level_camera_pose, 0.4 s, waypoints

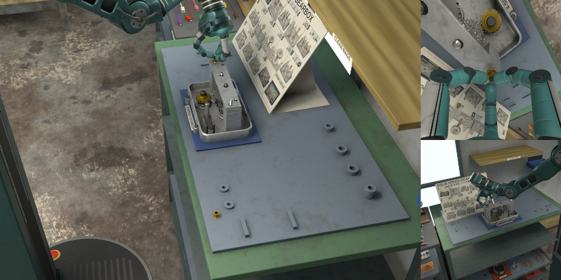R 7 933 1416, 0 100 0, -52 0 86, 11, tips 0 -14 139, 11 7 137, -12 7 139. Base. Camera 1941, -1 66 75, 100 1 0
R502733604500600500448500586011t500500500i500500500m500500500 B500500500

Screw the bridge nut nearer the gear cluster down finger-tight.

R501733604500600500400500510009t500501498m501499498
